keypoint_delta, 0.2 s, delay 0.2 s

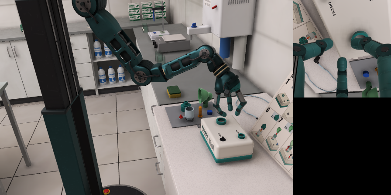R 286 542 887, 16 98 -7, -70 16 69, 36, tips 0 -27 152, 23 13 153, -23 13 153. Base. Camera 682, -3 46 89, 100 7 0

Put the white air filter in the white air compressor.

R468537596552475500529500472t500500500i500499500m500499500 B500500500
